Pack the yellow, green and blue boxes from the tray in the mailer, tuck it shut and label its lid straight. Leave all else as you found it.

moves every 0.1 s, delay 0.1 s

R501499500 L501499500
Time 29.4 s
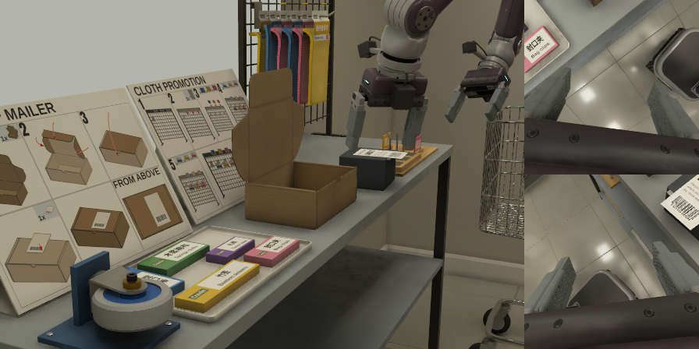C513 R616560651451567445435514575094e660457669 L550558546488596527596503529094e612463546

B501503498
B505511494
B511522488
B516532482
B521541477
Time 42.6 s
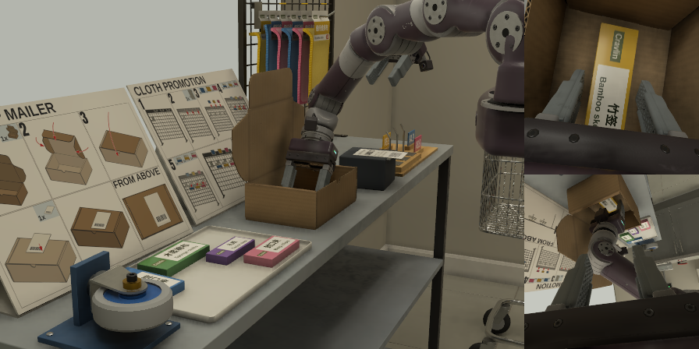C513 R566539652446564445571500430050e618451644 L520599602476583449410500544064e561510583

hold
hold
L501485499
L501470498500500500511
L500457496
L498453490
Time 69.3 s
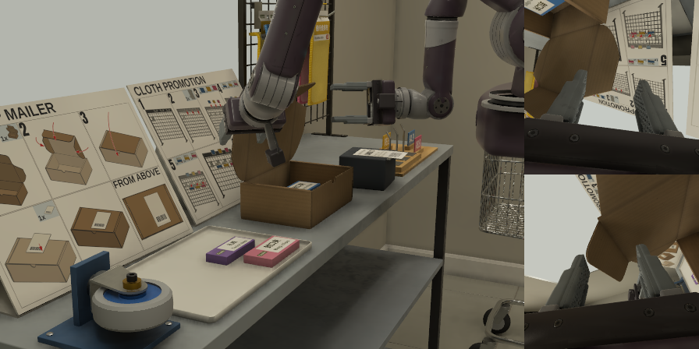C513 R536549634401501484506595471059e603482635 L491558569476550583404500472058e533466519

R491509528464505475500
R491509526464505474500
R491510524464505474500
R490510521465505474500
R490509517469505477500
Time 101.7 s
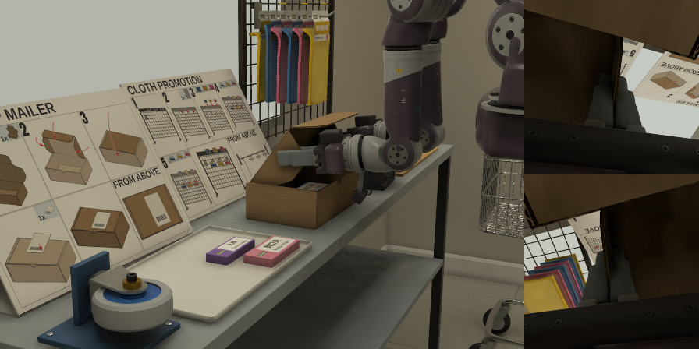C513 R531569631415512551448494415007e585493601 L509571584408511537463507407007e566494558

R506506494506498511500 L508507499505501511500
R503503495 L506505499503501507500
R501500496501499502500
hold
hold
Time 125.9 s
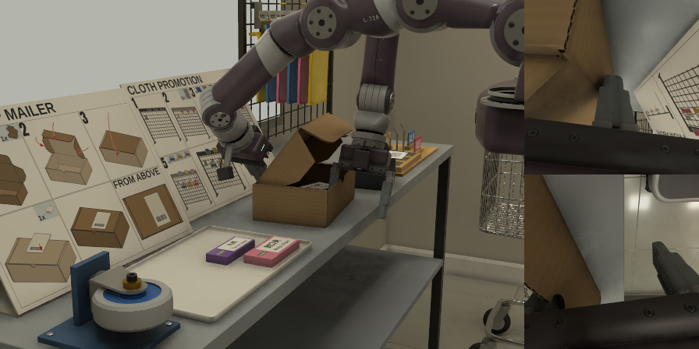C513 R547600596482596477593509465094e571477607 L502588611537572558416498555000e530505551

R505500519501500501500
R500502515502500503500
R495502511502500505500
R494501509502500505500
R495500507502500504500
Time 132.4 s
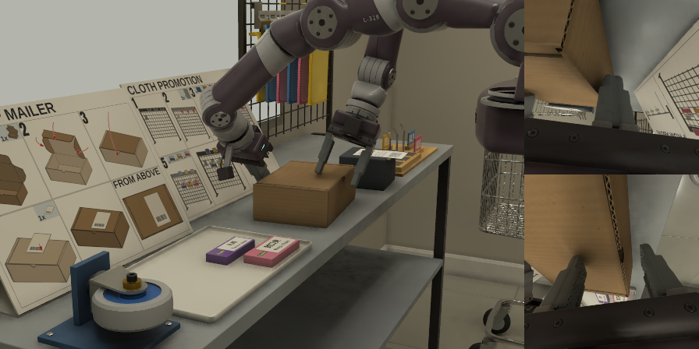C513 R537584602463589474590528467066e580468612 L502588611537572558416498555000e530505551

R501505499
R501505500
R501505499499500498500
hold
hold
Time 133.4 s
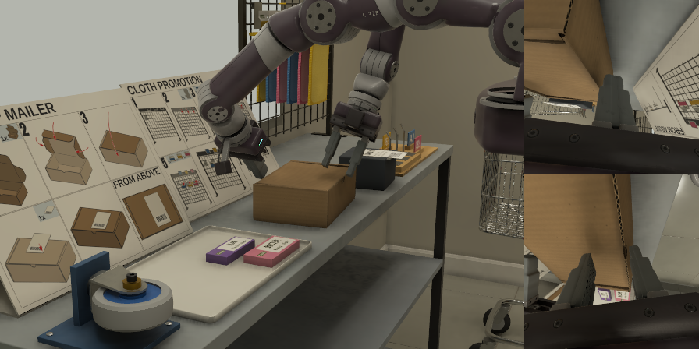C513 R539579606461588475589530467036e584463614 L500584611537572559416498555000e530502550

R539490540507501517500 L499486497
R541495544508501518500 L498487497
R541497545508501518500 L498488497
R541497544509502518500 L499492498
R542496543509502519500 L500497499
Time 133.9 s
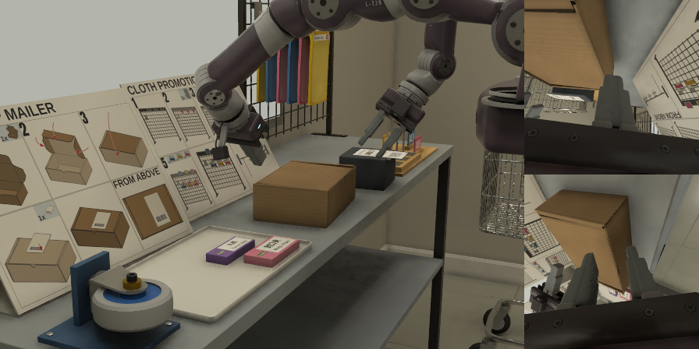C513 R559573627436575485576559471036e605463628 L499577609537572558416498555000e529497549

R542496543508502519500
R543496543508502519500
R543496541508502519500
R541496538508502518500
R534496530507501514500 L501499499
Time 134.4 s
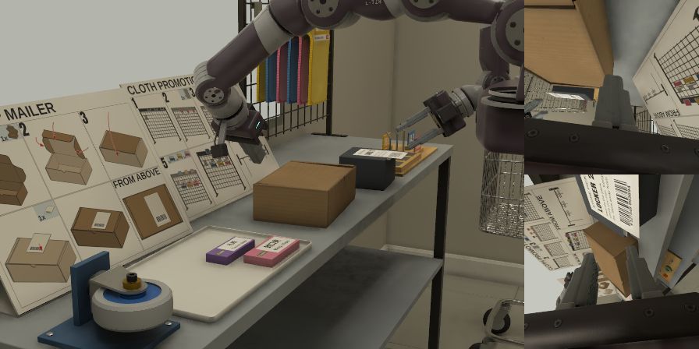C513 R582571650413550496549585480036e633475649 L499576609537572558416498555000e529497549

R524496521505501510500
R513497511503501505500
R504499503
hold
hold
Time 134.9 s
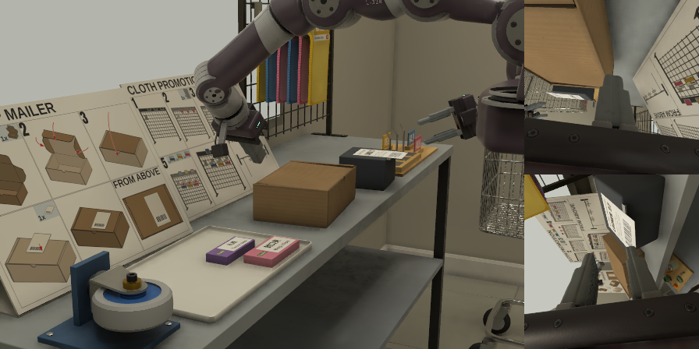C513 R593570660407535501535593486036e647482654 L499576609537572558416498555000e529497549

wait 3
R500499499
hold
hold
L501498499
hold
R498504499
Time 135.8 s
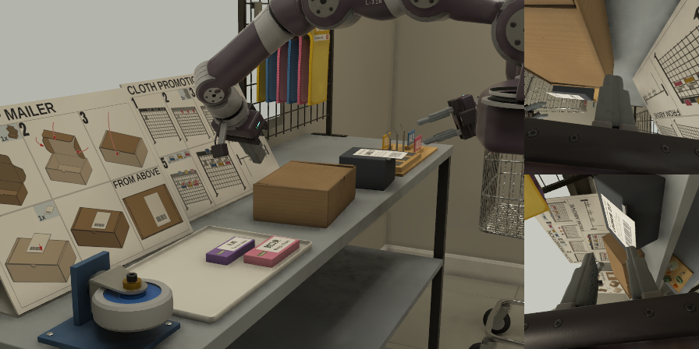C513 R592570660407536501535593486036e646482654 L499576609537572558416498555000e529497549

R494512500
R490518500500499501500
R489519501
R488516501
R488511500 L501499498
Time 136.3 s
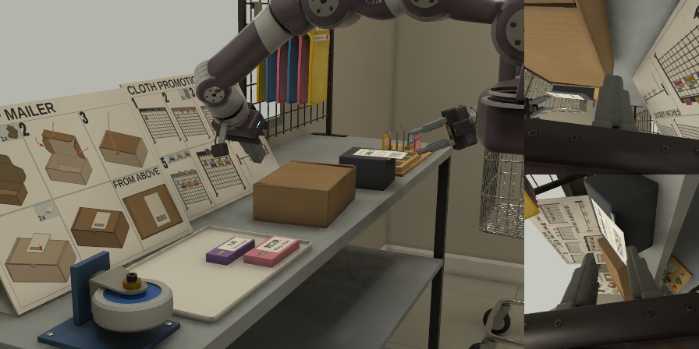C513 R588577661406535500534593486036e643490657 L499576609537572558416498555000e529497549

R488507498
R488505498
R491503499
R496500500
R500499499
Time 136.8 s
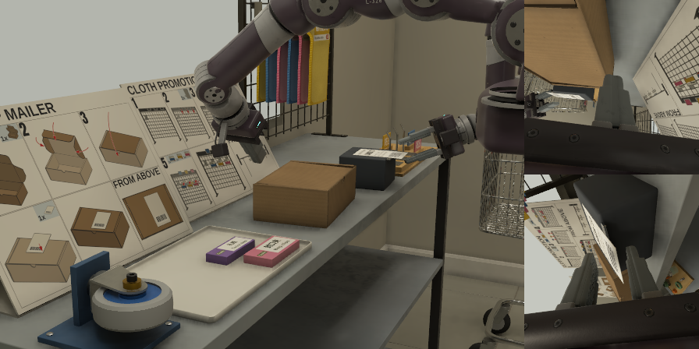C513 R582582661406535500534593486036e637494657 L499576609537572558416498555000e529496549

hold
R501499499500500500496
R500499499
R500499499500500500496
hold
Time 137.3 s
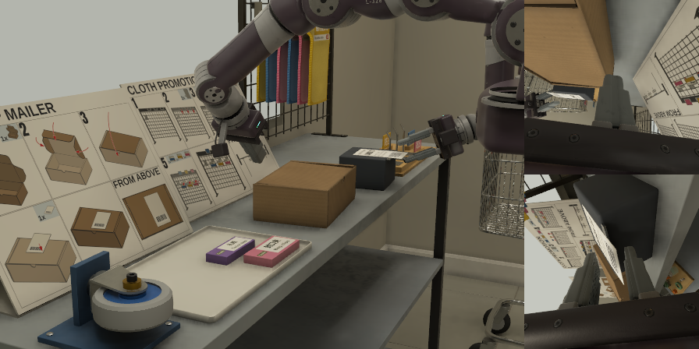C513 R581582661406535500534593486032e637494657 L499576609537572558416498555000e529496549

R501499499500500500496
hold
R500499499501500500496
hold
R500499499500500500496
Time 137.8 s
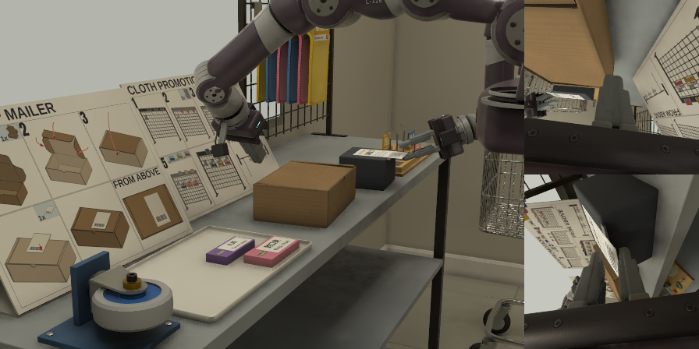C513 R581582661406535500535593486020e637494657 L499576609537572558416498555000e529496549

hold
R501499499500500500496
hold
R501499499500500500497
hold
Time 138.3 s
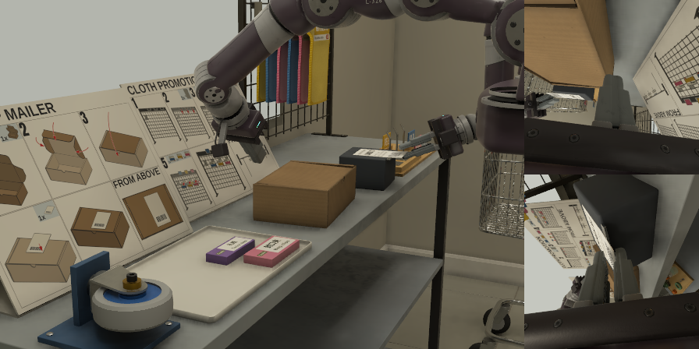C513 R581582661406535500535593486012e637494657 L499576609537572558416498555000e529496549

R500499499500500500497
hold
hold
hold
R500500499500500500497
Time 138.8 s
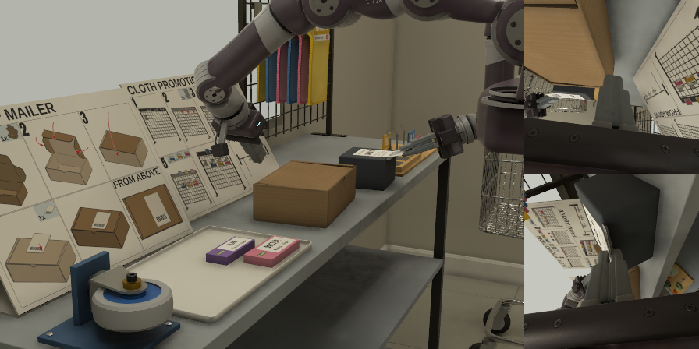C513 R581582661406535500534593486003e637494657 L499576609537572558416498555000e529496549

hold
hold
R501503498
hold
R502498498
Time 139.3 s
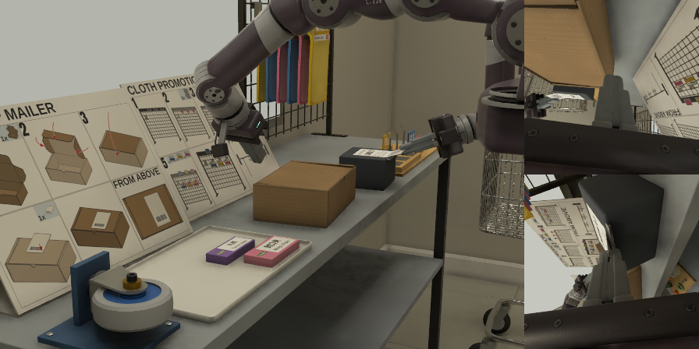C513 R581581661406533500532594487001e637494657 L499576609537572558416498555000e529497549

R504488497
R506477497
R508469496501500501500
R507464495502500505500
R505459494503500508500
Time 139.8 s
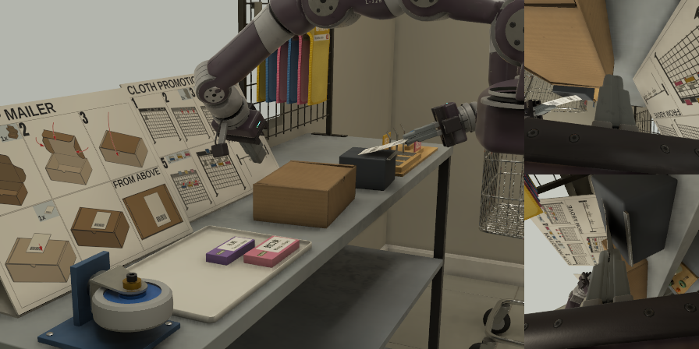C513 R583573661406534501533593487000e639486655 L499576609537572558417498555000e529496549

R490466490502499507500
R467484483501499504500
R451497474501499502500
R448502468
R452503463
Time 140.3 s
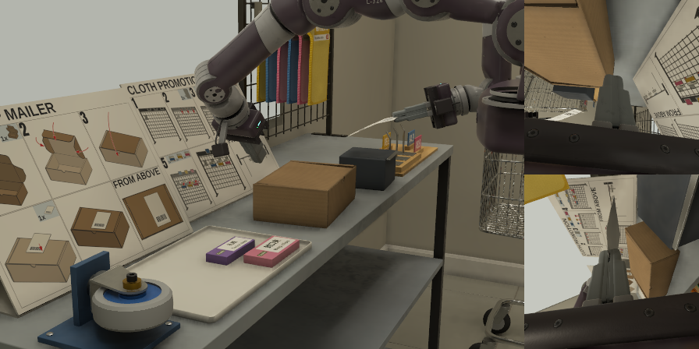C513 R572560653403526501525596490000e629478649 L499576609537572558416498555000e529497549

R456502458501499502500
R459502455
R461504452
R464506450
R466507449501500501500
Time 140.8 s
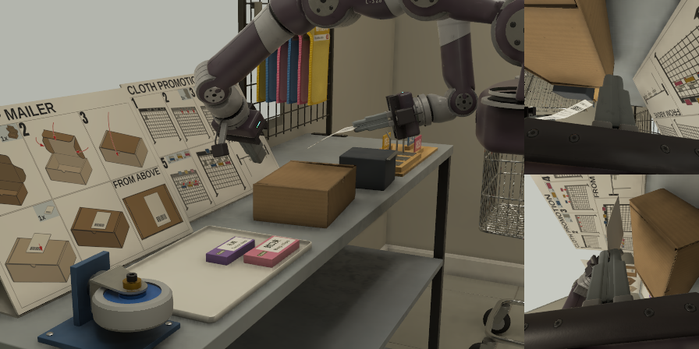C513 R547563632403524500524597491000e603481632 L499576609537572558416498555000e530496549

R471507454
R479506462500499501500
R488504475 L501499500
R495501489
hold
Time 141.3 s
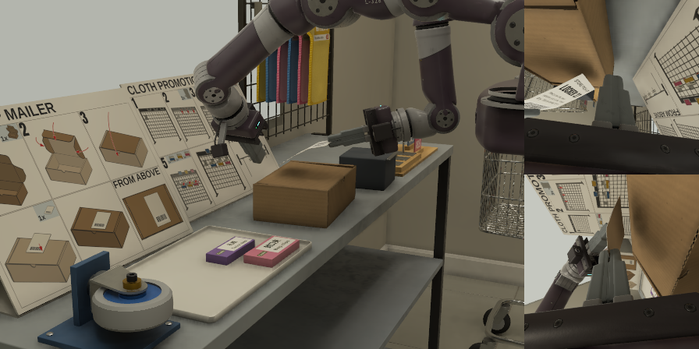C513 R533566610402522500522597491000e590486610 L499576609537572558416498555000e529496549

hold
hold
R501505499 L511497504500496500514
R502511499 L521495509501492500500
R503513500 L525494511501491500500
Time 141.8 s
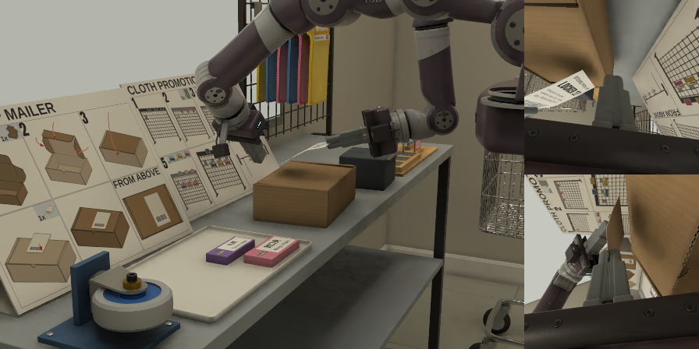C513 R532567610403522499522597491000e589487610 L501576610536572559415498553006e530494549

R503513500501500500500 L526493511501491500500
R503513499 L526494511501490500500
R504512498 L526496510501490500500
R505511499500500501500 L523502508501492500500
R505510499501500502500 L519508507500495500500
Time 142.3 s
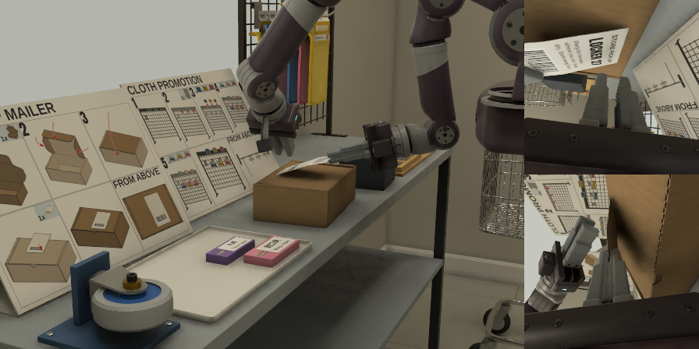C513 R533575609403522499522597492000e588494610 L514574616524571566407497536014e539481552

R504511499 L515514506
R503510499500500501500 L511516504
R502505499500500501500 L506513502
L503509500
R501499499 L502506499
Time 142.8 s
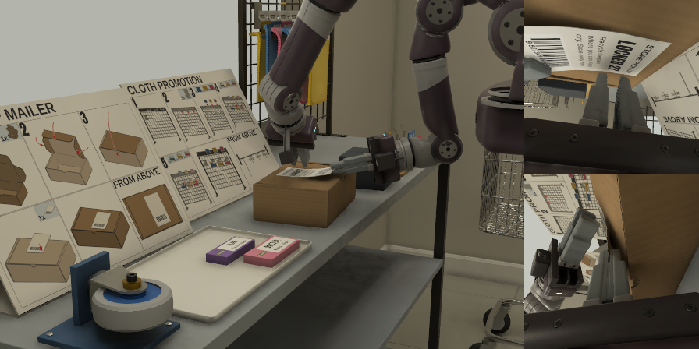C513 R534580609402520500520598493000e587501610 L521580619521571567405497532014e542483556

L501504499
L501503500
hold
L501503499500500500500
hold
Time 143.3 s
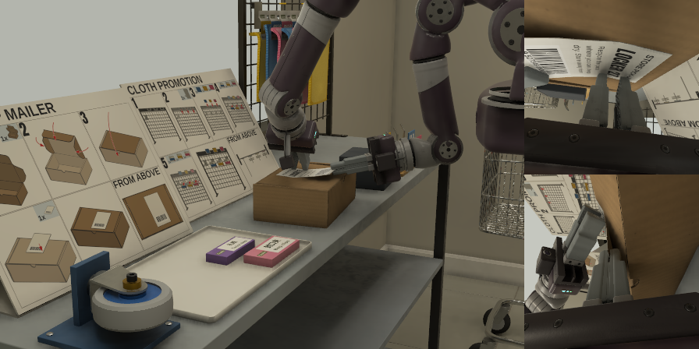C513 R535580609402520500520598493000e587501610 L521582619521571568405497532014e542485556

R501498500500500500510
R500497500
R500495500500500500511
L502502499
R502498499
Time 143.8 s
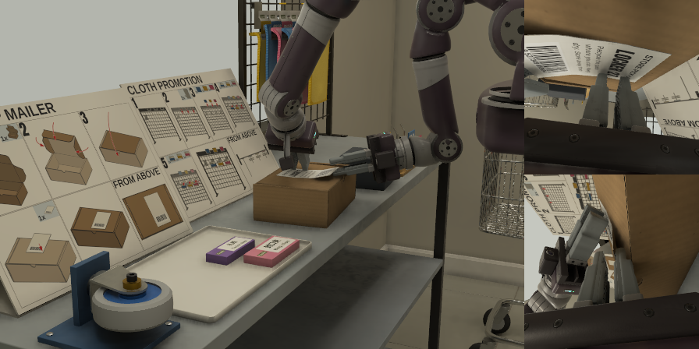C513 R534579609402520500520598493013e587500610 L521582619521570568405497532014e542485556

R509499496499500498500
R517498494499500495500
R520497494498500494500
R520496497497500494500
R517493507497497492500 L501498499
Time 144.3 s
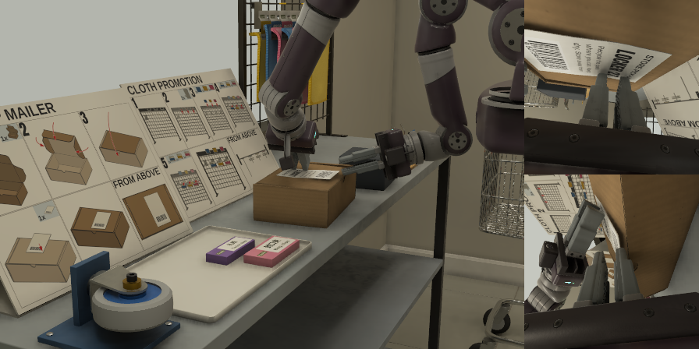C513 R540578607403526499526596491013e588496609 L521582619521570568405497532014e542485556

R515489518497494490521 L500494497
R515486525497493490500 L496494489
R514485527497493490528 L493498480
R513485527497492490500 L495503484500500499500
R513485528497492490539 L498505493
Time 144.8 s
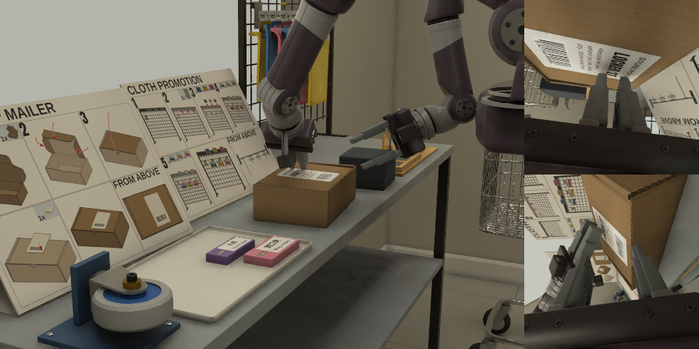C513 R549573617410542489543590489055e597481625 L519581615520571568405497532014e541483553

R513485528498493490500 L501505499500500501500
R512487525498494491500 L501502499500500503500
R508493515499496494500 L502498499500500501500
L501494497500500499500
L495494488500500499500
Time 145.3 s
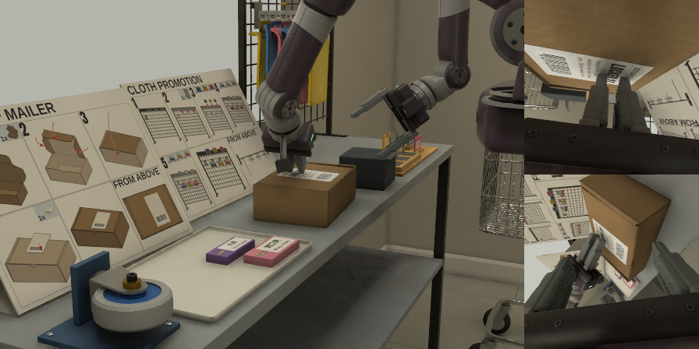C513 R556567629420555478558581491094e608467636 L519582613520571568405496532014e540484552

R500498499 L492498479
L495503483499500499500
L499505493
L501505499500500501500
L501502500501500502500
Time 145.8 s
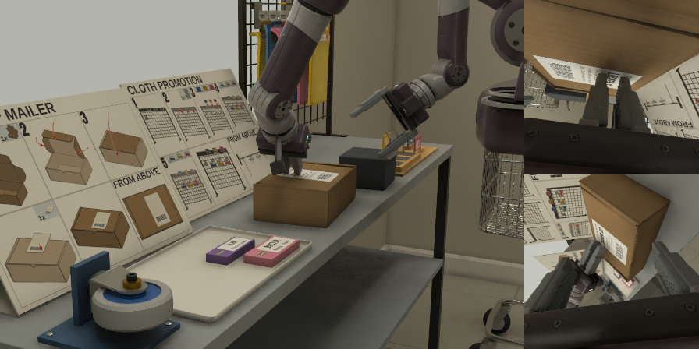C513 R556566629420556477558581492094e608467636 L516582607521571567405498532014e538483548

L502497500
L505492501499500499500
L514490506
L525493511
L532497513
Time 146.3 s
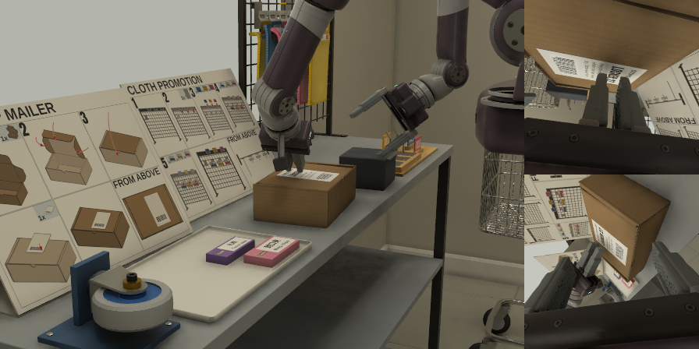C513 R555566629420556477558581492094e608467636 L519580608521571567405497532014e540481549

L532501513
L525504510
L517506506
L509506503501500499500
L503506500500500499500
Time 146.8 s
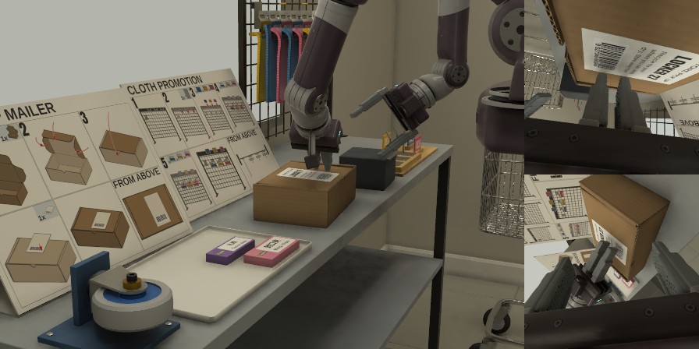C513 R556566630420556477558581492094e608467636 L533581614520571567405497531014e547479555

L501504499500500500500
L501502499501500502500
L501498499
L500494497499500500500
L495494488
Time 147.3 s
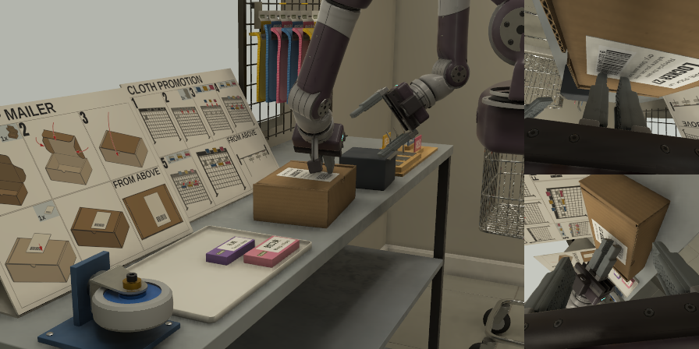C513 R556566629420556477558581492094e608467636 L534582614520571568405496531014e547480555

L492498478500500499500
L495503483
L498505493500500499500
L500505499500500500500
L501502500500500502500
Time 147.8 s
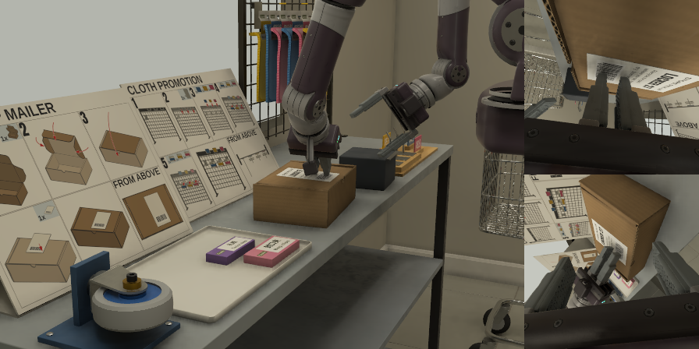C513 R556566629420556477558581492094e608467636 L531583608521571568405498531014e545479551

L501498500
L500494498
L496494488500500499500
L493498479
L495503483500500499500
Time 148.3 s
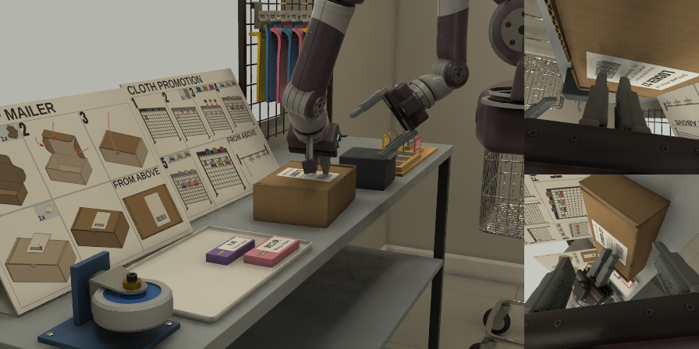C513 R556566630420556477558581492094e608467636 L530581606520571568405497531014e544478550

L498505493
L500504499
L501503500500500502500
L501503500500500503500
hold
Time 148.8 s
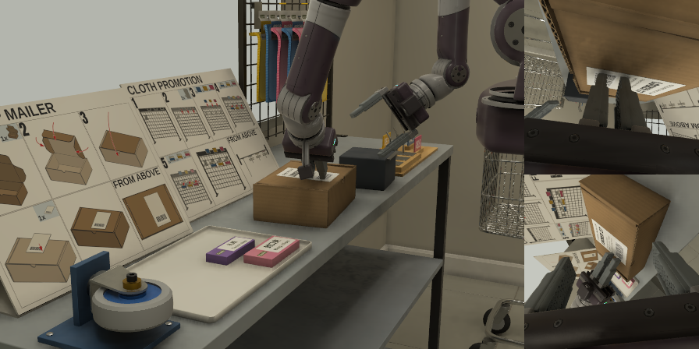C513 R556566629420556477558581492094e608467636 L529582602520571568405497531014e543479547

L501503500500500500500
hold
hold
L500491496
L498478490500500501540
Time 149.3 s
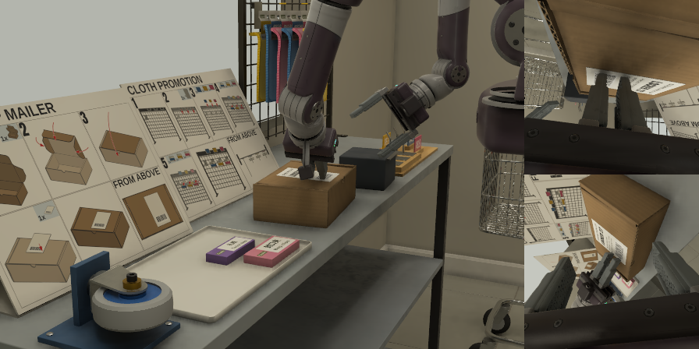C513 R556566629420556477558581492094e608467636 L529582602519570568405496531014e543479547

R501499499 L492470477500500501540
L488469463500500500540
L484469454500501500540
L482472452500501500540
L484477459
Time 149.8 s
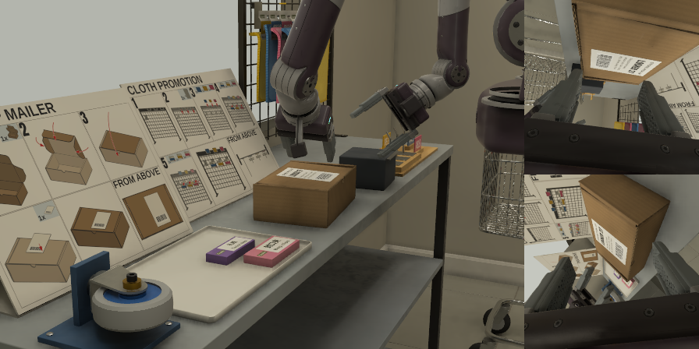C513 R556566629420555477558581492094e608467636 L524568588519570569405495531084e543467536

L489482469499500499500
L495490483
L499496494
hold
hold
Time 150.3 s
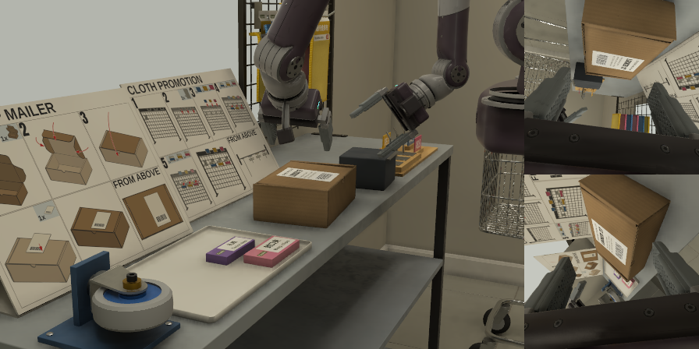C513 R556566629420556477558581492094e608467636 L518561574519571568405496531094e543461526

hold
hold
hold
hold
hold
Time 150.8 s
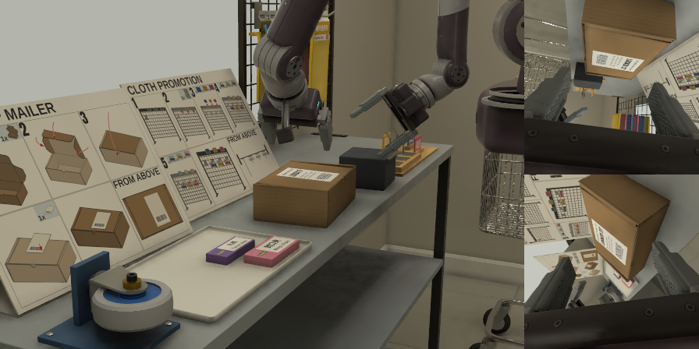C513 R556566629420556477558581492094e608467636 L518561574519571568405496531094e543461526

hold
hold
hold
hold
hold
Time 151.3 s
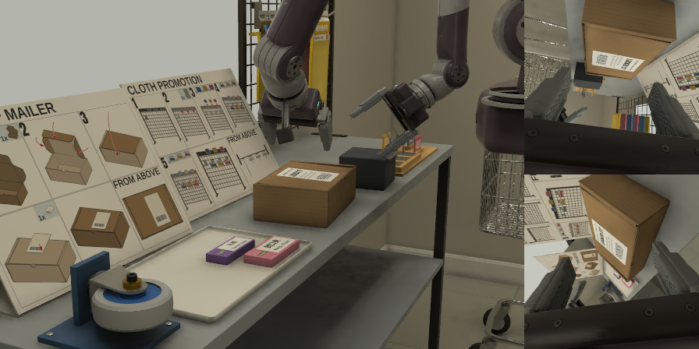C513 R556566629420556477558581492094e608467636 L518561574519571568405496531094e543461526

done
